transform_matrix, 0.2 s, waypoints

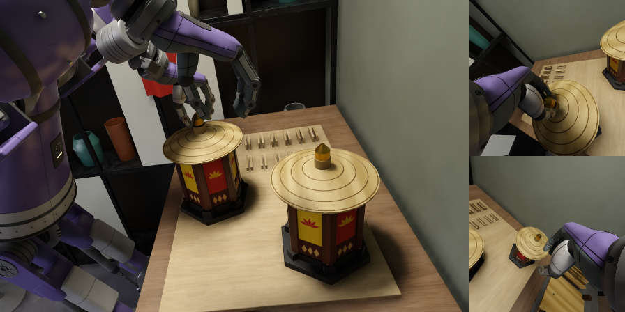R 463 -220 375, 0 0 -100, 98 18 0, 34, tips 15 22 124, 21 72 125, 4 71 125, -12 72 122. L 381 9 255, -1 0 -100, -76 -65 1, 30, tips 15 -24 124, 23 -70 126, 6 -69 125, -10 -40 66. Base. Camera 510 -646 564, -8 84 -54, 99 0 -15
right matrix: -0.178 0.984 0.002 0.463 0.984 0.178 -0.001 -0.220 -0.001 0.002 -1.000 0.375; gripper: 0.034; thumb: 0.015 0.022 0.124; index: 0.021 0.072 0.125; middle: 0.004 0.071 0.125; ring: -0.012 0.072 0.122
left matrix: 0.648 -0.762 -0.005 0.381 -0.762 -0.648 -0.002 0.009 -0.002 0.005 -1.000 0.255; gripper: 0.030; thumb: 0.015 -0.024 0.124; index: 0.023 -0.070 0.126; middle: 0.006 -0.069 0.125; ring: -0.010 -0.040 0.066
base: 0.000 0.000 0.000

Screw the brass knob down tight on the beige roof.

right matrix: -0.177 0.984 0.005 0.463 0.984 0.177 -0.001 -0.219 -0.001 0.005 -1.000 0.375; gripper: 0.035; middle: 0.004 0.072 0.125
left matrix: 0.667 -0.745 -0.008 0.381 -0.745 -0.667 0.007 0.010 -0.011 0.001 -1.000 0.254; middle: 0.006 -0.070 0.125
